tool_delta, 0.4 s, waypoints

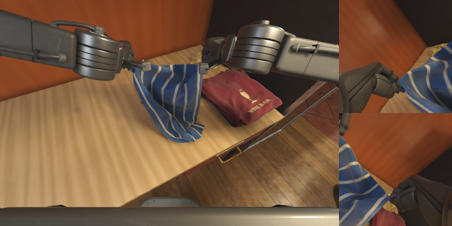R 114 269 378, -2 94 35, -17 -35 92, 0, tips 14 39 102, 18 50 106, 6 45 104, -11 42 102, -23 43 92. L -119 272 371, -1 94 35, 6 34 -94, 0, tips 14 -38 102, 19 -48 106, 7 -43 104, -11 -40 102, -23 -42 92. Base. Head 0 54. Camera 1374, 0 81 58, 100 0 0

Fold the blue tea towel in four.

R500502472496498508500t504532476i499474487m499491495r500501500l500500500 L499491472505502506500t505466475i497526487m498509495r500500500 B500500500 E500500
